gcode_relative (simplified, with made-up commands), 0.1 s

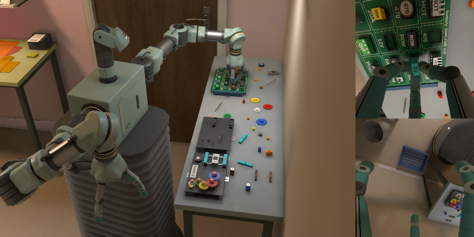R 285 -442 321, 0 0 -100, 0 100 0, 142, tips 0 -82 147, 71 41 147, -71 41 147. L 310 696 54, 0 -1 -100, 83 56 0, 11, tips 0 14 146, 12 -6 146, -12 -6 147. Base. Camera 788 -1107 1164, -33 74 -59, 92 38 -4

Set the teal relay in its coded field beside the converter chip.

T2 G91 G1 X0.1 Y0.4 Z-0.2 A0.0 B0.0 C0.0 S0.0
